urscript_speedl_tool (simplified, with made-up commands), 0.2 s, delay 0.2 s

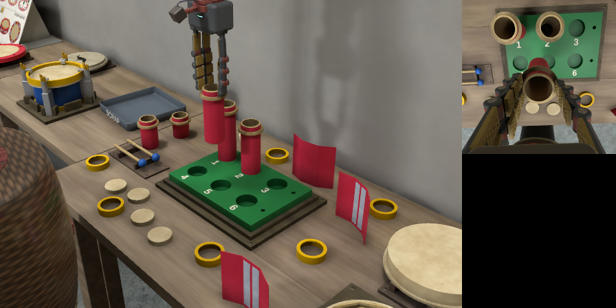R -49 443 1092, 0 100 1, 67 0 -74, 46. Base. Camera 732, -1 50 87, 100 2 0

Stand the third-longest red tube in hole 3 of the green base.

speedl(in_tool([0.131, 0.170, 0.035, 0.00, 0.00, 0.00]), a=5)
rq_move(175)
set_base([0.000, 0.000, 0.00])
